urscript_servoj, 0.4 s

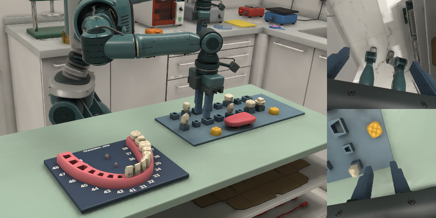R joints 110 90 -105 95 -90 95 -21, 366 -535 94, -1 -1 -100, 44 -90 0, 31. L joints 98 32 -84 98 -82 99 -113, 454 112 159, 0 0 -100, 0 -100 0, 110. Torso joints 360. Base. Camera 156 -1611 560, 8 92 -39, 100 -7 5
servoj([1.9204, 1.5773, -1.8354, 1.6623, -1.5712, 1.6620, -0.3745]) # right
rq_move(183) # right
servoj([1.7160, 0.5595, -1.4681, 1.7116, -1.4229, 1.7303, -1.9708]) # left
rq_move(0) # left
set_torso([0.360])
set_base([0.000, 0.000, 0.0000])

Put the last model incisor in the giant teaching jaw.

servoj([1.9188, 1.3367, -1.9136, 1.6508, -1.4928, 1.5620, -0.1919]) # right
servoj([1.7148, 0.5602, -1.4686, 1.7120, -1.4236, 1.7289, -1.9714]) # left
set_base([0.000, 0.000, 0.0002])
